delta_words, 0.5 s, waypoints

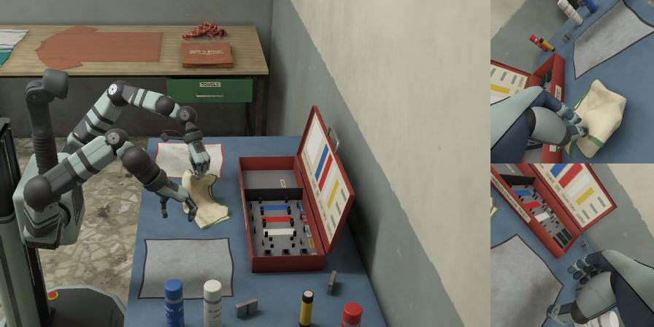R -156 922 1256, -1 100 1, 100 0 8, 53, tips 12 7 104, 18 72 106, 3 73 105, -11 73 102. L -127 1026 1609, 0 100 -1, -55 1 84, 0, tips 11 -30 105, 15 -41 105, 5 -38 52, -8 -36 46. Base. Camera 1132, 1 52 86, 100 -3 0

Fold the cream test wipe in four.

R right 0 close 1t500500500i500500500m500500500r500500500 L right 1 up 52 near 9 ccw 5t507461477i508534475m500500500r500500500 B500500500
